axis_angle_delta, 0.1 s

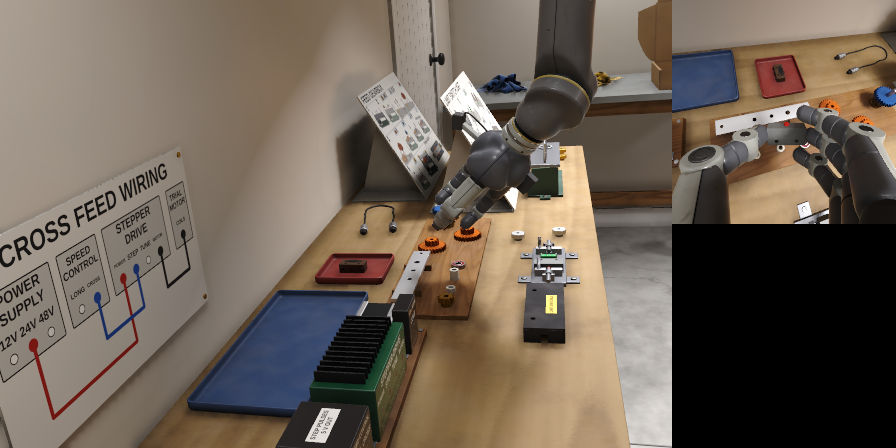R 583 11 135, 69 4 -72, 12 -99 5, 44, tips 0 -31 175, 30 24 177, 0 36 179, -30 24 177. Base. Camera -36 990 520, 64 -70 -32, -76 -64 -11

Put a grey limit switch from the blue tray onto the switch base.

position: -1.7 -2.6 -0.4; rotation: 0.52 0.54 -0.66 15.1; gripper: 2.9; thumb: 0.0 0.9 -0.2; index: 0.0 0.0 0.0; middle: 0.0 -1.3 -0.3; ring: 0.0 0.0 0.0
base: 0.0 0.0 0.0
